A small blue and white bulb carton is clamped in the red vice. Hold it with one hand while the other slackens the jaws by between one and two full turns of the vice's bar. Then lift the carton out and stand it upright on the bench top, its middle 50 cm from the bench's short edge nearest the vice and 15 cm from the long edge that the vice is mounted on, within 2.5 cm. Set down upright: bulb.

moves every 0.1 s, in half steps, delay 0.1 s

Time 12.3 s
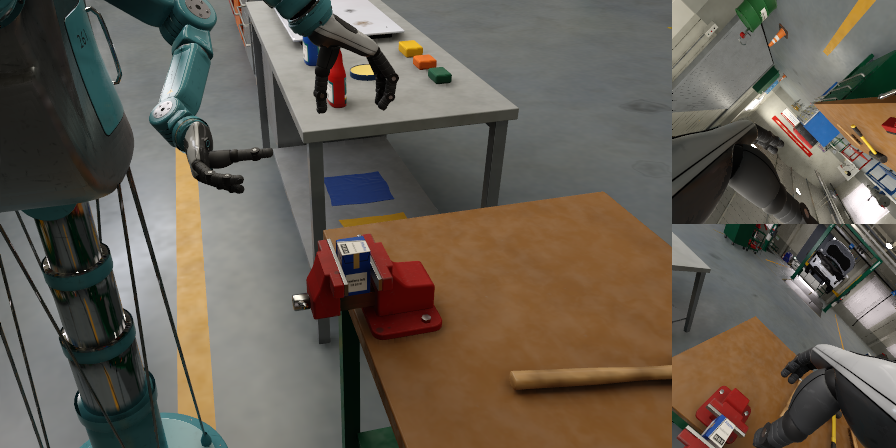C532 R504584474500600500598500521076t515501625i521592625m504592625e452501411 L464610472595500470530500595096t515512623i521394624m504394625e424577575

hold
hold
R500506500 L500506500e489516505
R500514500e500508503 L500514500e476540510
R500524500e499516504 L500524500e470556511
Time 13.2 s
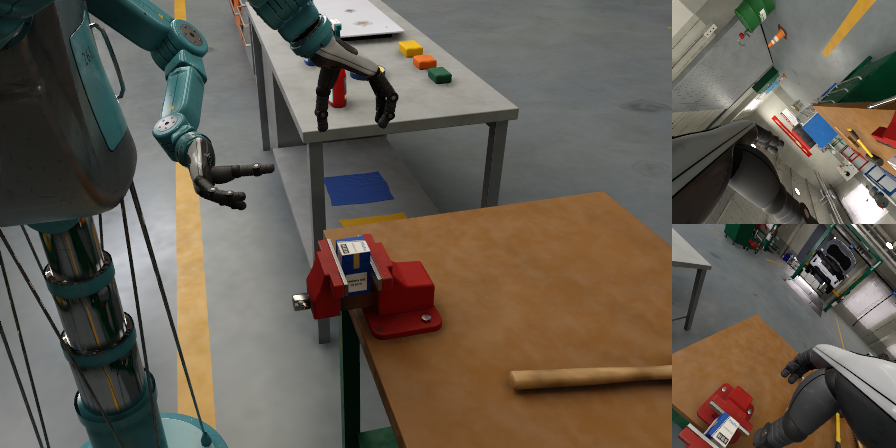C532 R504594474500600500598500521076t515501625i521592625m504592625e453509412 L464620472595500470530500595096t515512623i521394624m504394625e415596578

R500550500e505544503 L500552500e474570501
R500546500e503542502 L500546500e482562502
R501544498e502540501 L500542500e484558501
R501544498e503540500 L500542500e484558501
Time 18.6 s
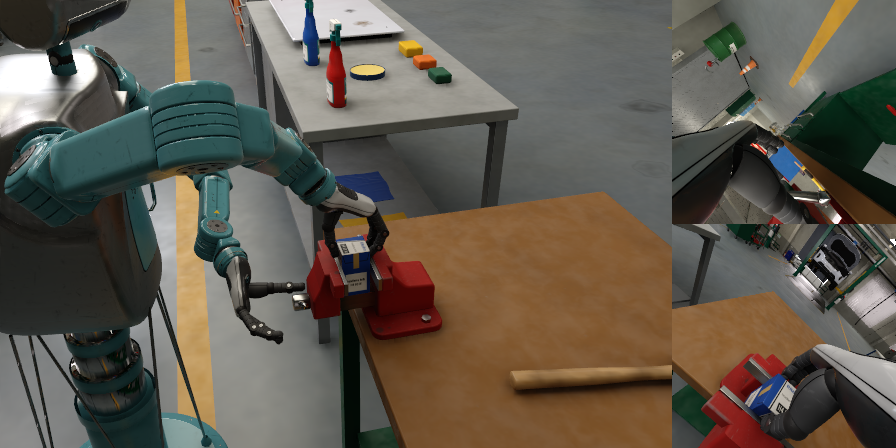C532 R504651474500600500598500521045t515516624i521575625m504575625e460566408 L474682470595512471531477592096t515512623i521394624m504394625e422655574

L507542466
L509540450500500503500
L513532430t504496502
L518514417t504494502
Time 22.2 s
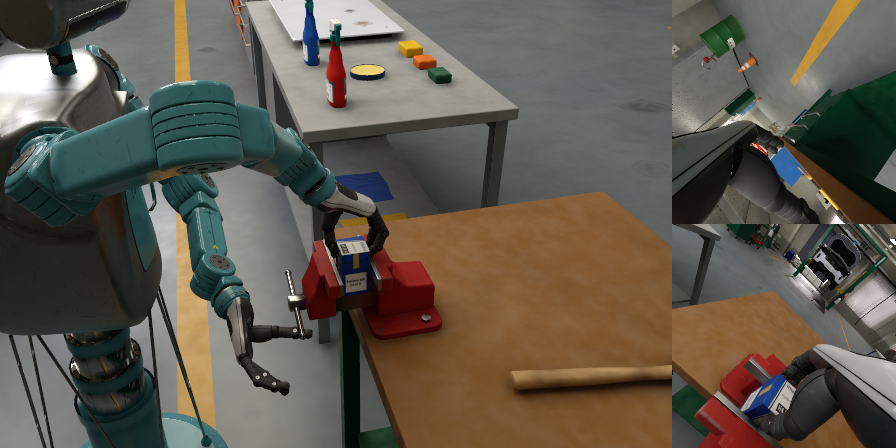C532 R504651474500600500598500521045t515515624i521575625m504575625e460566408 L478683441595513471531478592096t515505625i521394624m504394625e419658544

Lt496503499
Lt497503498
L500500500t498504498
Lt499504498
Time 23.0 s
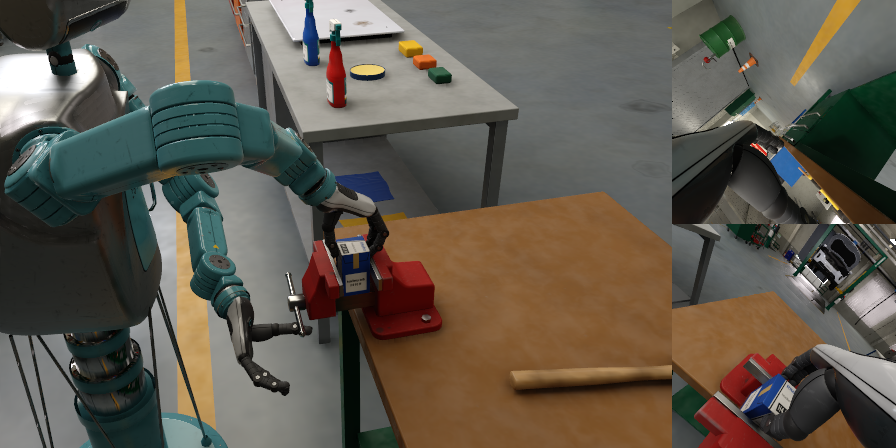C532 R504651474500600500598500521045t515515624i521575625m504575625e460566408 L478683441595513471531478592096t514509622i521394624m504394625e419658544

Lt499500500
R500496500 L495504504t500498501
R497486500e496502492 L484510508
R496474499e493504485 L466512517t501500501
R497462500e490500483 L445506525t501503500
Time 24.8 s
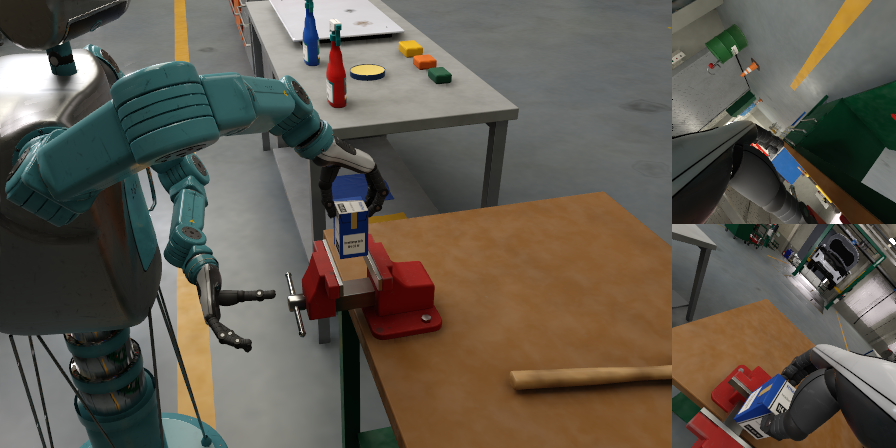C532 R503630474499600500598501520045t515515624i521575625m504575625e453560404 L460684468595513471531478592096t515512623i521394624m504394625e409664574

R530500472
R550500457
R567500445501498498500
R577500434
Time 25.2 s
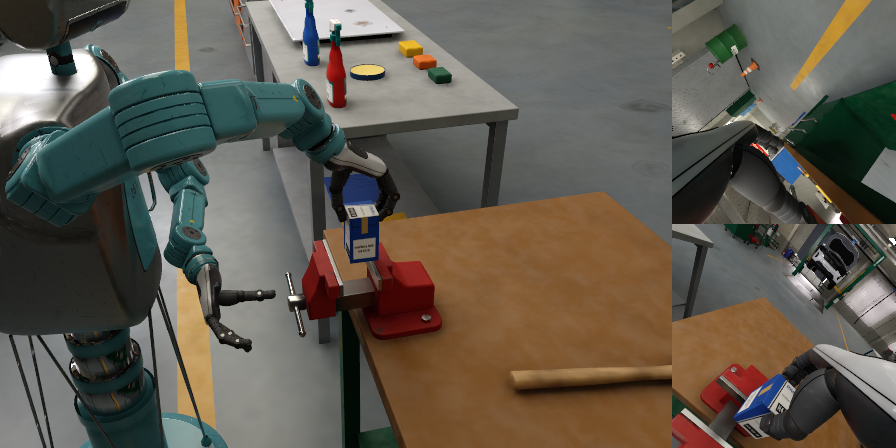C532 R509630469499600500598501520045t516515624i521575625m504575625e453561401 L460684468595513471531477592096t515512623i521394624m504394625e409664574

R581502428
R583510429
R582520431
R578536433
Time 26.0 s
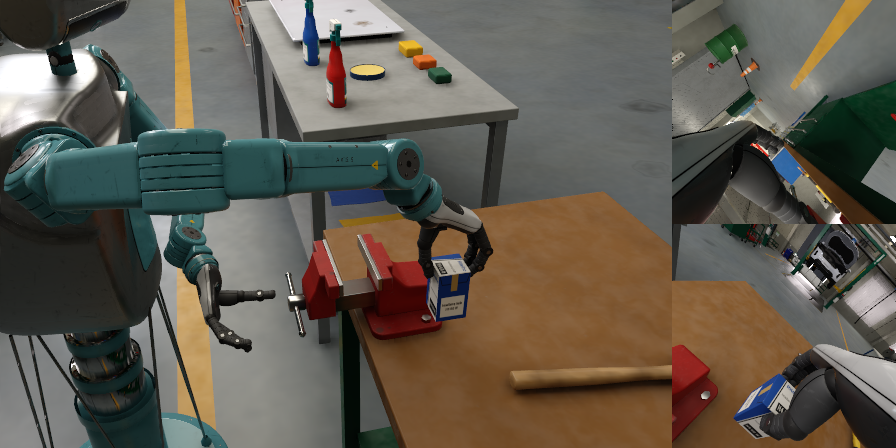C532 R542641441499600500598500521045t516515624i521575625m504575625e458575398 L460684468595513471531477592096t515512623i521394624m504394625e409664573

R547584462
R530580475e523540524
R514570490e519522526
R506550499e514506525
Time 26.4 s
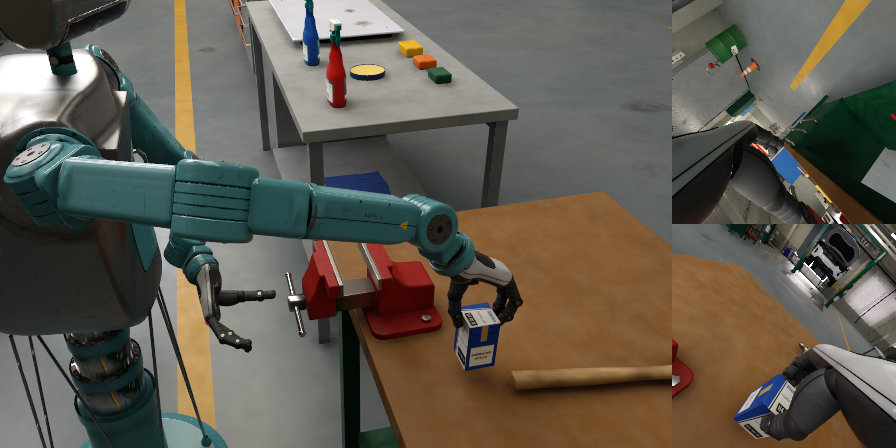C532 R551658432499600500598501521045t516515624i521575625m504575625e464586403 L460684468595513471531477592096t515512623i521394624m504394625e409664573

R502534501e509498521
R502516501e503496512
hold
hold
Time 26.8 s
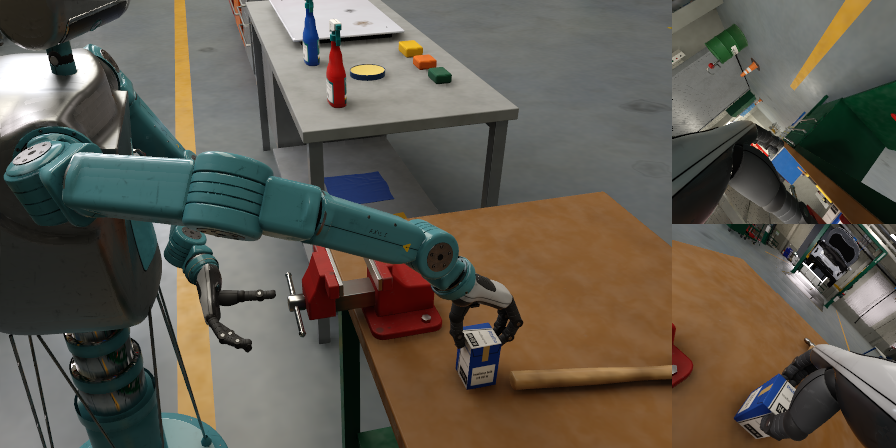C532 R552666432500600500598500521045t516515624i521575625m504575625e466587407 L460684468595513471531477592096t515512623i521394624m504394625e409664573

hold
Rt500511498i500493499
Rt500504500i500497500m500499500
Rt500499500i500501500m500501500
Rt500499500i500501500
Rt500499500i500502500m500502500
Rt500498500i500502500m500502500
Rt500495500i500506500m500506500
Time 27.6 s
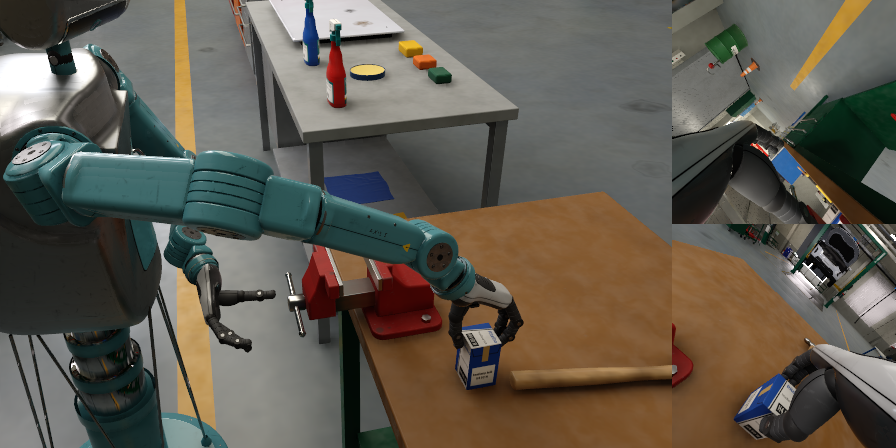C532 R552666432500600500598500521049t515513624i521577625m504577626e466587407 L460684468595513471531477592096t515512623i521394624m504394625e409664573

Rt500491500i500511500m500511500
Rt500487500i500515500m500515500
Rt500488500i500514500m500514500
hold
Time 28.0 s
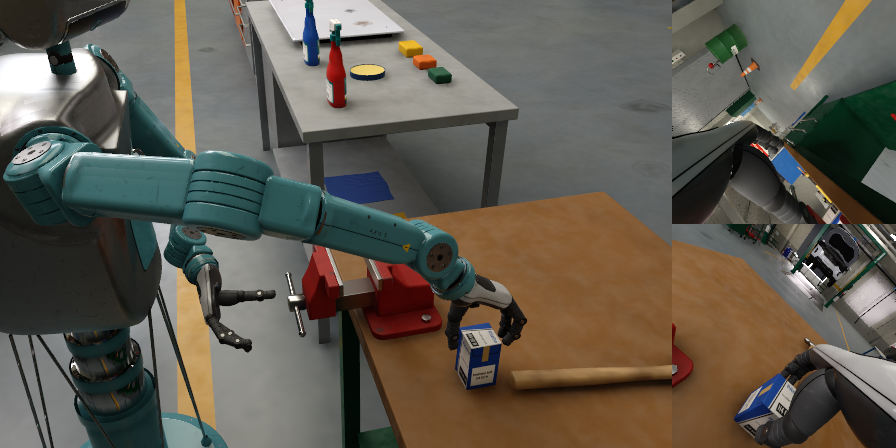C532 R552666432500600500598500521074t515502625i521591626m504591626e466587407 L460684468595513471531477592096t515512623i521394624m504394625e409664573

hold
hold
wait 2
R500490500
R500478500
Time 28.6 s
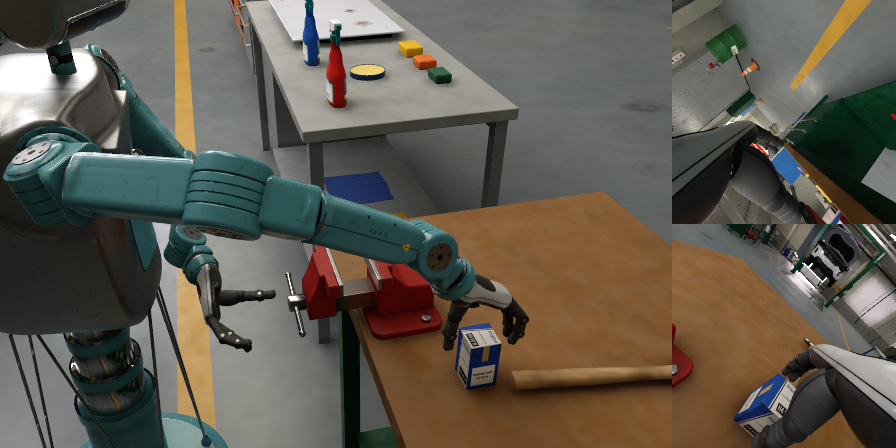C532 R552666432500600500598500521085t515496624i521597625m504597626e466586407 L460684468595513471531477592096t515512623i521394624m504394625e409664573

R497458500
R494442501
R488432503
R480430508
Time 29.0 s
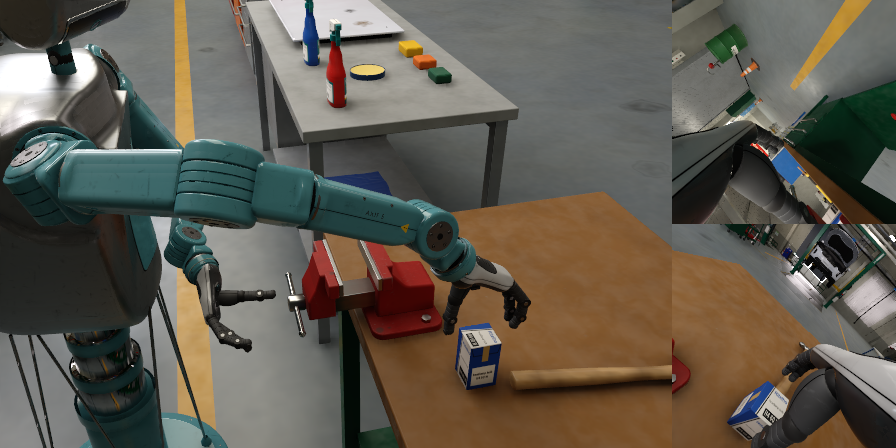C532 R551656432500600500598500521085t515497624i521597625m504597626e465582405 L460684468595513471531478592096t515512623i521394624m504394625e409664573

R470432511
R465438512
R467450511
R474464509
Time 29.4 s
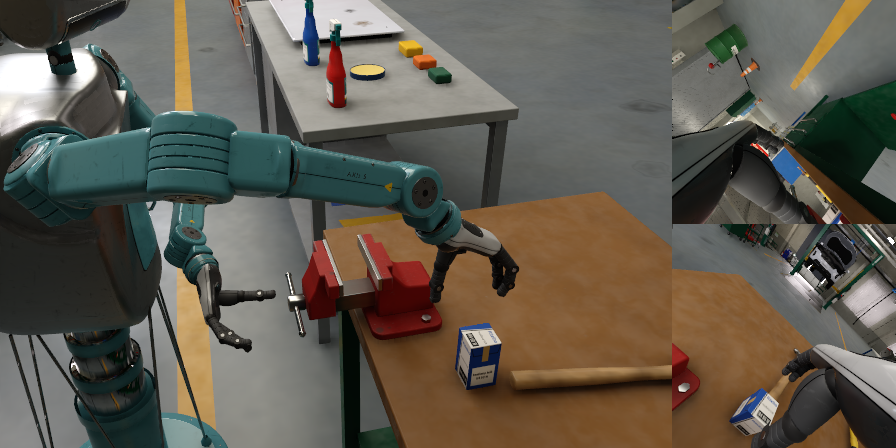C532 R545643434501600500598499521085t515497624i521597625m504597626e459572402 L460684468595513471531478592096t515512623i521394624m504394625e409664573

R487480505
hold
R499500502
hold
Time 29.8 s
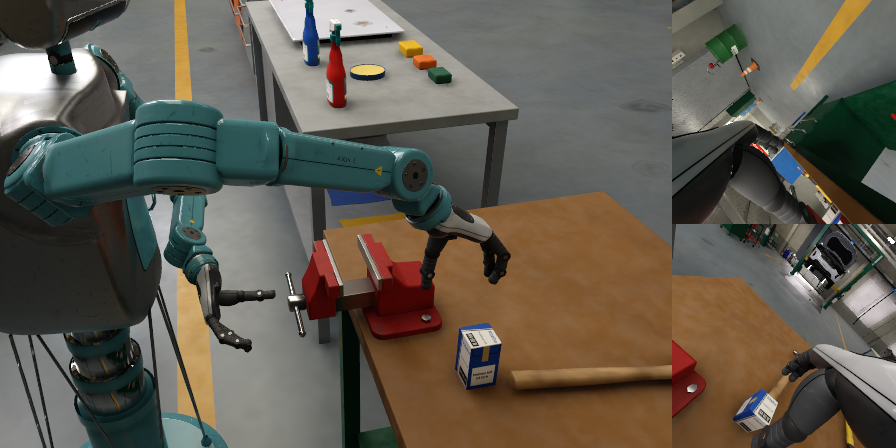C532 R542639435500600500598500521085t515497624i521597625m504597626e456568400 L460684468595513471531477592096t515512623i521394624m504394625e409664573

hold
hold
hold
hold
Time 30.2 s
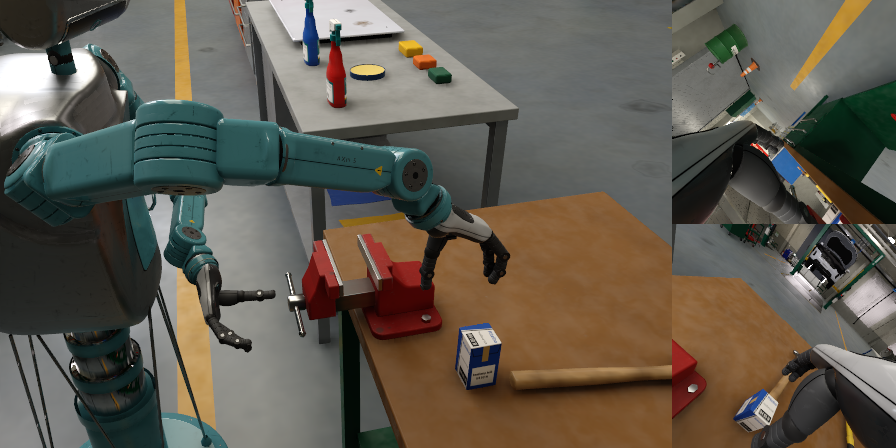C532 R542639435500600500598500521085t515497624i521597625m504597626e456568400 L460684468595513471531477592096t515512623i521394624m504394625e409664573

hold
hold
hold
hold
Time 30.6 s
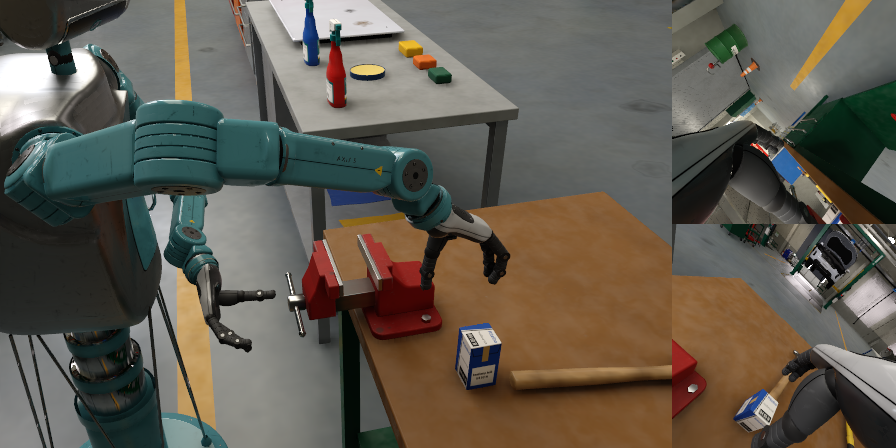C532 R542639435500600500598500521085t515497624i521597625m504597626e456568400 L460684468595513471531477592096t515512623i521394624m504394625e409664573

done
